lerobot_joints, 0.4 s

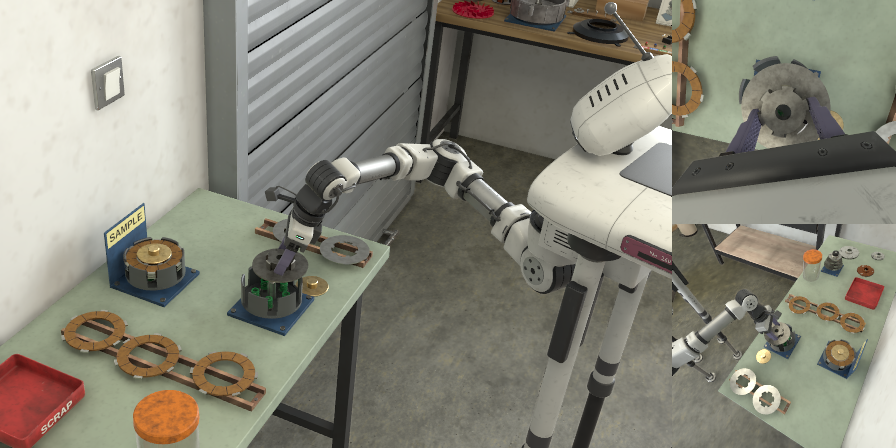R joints 18 100 -78 102 -94 84 46, 710 328 129, 30 24 -92, 63 -77 1, 64. Torso joints 595. Base. Camera -325 1412 1202, 53 -65 -55, -75 -66 6
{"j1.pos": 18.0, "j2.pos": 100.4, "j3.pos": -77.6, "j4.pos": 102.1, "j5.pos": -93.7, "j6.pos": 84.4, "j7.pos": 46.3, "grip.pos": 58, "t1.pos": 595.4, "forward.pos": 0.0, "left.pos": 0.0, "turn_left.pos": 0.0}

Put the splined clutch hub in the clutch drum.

{"j1.pos": 15.3, "j2.pos": 99.3, "j3.pos": -79.8, "j4.pos": 99.8, "j5.pos": -95.6, "j6.pos": 82.8, "j7.pos": 46.5, "grip.pos": 49, "t1.pos": 595.5, "forward.pos": 0.0, "left.pos": 0.0, "turn_left.pos": 0.0}
